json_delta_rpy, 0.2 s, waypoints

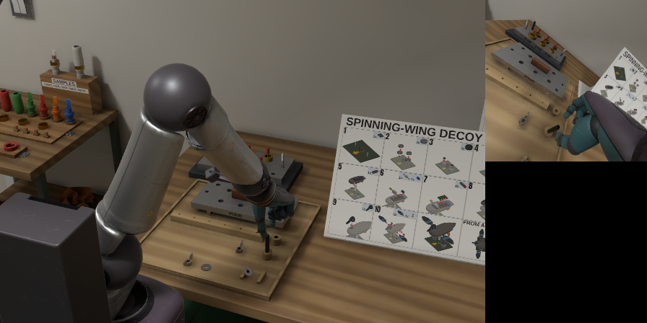R 436 -165 97, 4 0 -100, 99 -10 4, 17, tips 15 24 124, 15 70 125, 6 44 74, -10 40 66, -21 39 59. Base. Camera -688 -551 943, 81 32 -49, 36 -93 -1

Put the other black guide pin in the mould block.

{"arm": {"position": {"x": -1.3, "y": 0.9, "z": -15.3}, "grip": 0.11, "thumb": {"thumb_x": 0.0, "thumb_y": 4.0, "thumb_z": 0.0}, "index": {"index_x": 0.0, "index_y": -5.0, "index_z": 0.0}, "middle": {"middle_x": 0.0, "middle_y": 0.1, "middle_z": 0.2}, "ring": {"ring_x": 0.0, "ring_y": 0.1, "ring_z": -0.2}, "little": {"little_x": 0.2, "little_y": 0.0, "little_z": 0.0}}}
